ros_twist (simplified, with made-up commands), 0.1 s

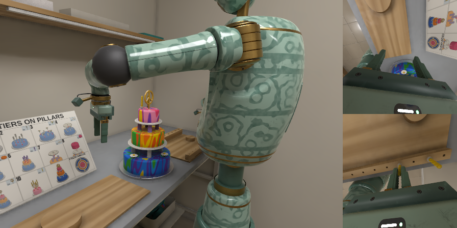R 152 -457 887, 0 2 -100, -27 -96 -2, 9. L 485 168 1031, 1 2 -100, 76 -65 0, 76. Base. Camera 53 824 1292, 24 -95 -21, -96 -26 6

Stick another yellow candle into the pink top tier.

right_twist: {linear: {x: 0.000, y: 0.000, z: 0.000}, angular: {x: 0.00, y: 0.00, z: 0.00}}
right_gripper: {position: 0.000}
left_twist: {linear: {x: 0.000, y: 0.000, z: 0.000}, angular: {x: 0.00, y: 0.00, z: 0.00}}
left_gripper: {position: 0.076}
cmd_vel: {linear: {x: 0.000, y: 0.000}, angular: {z: 0.00}}
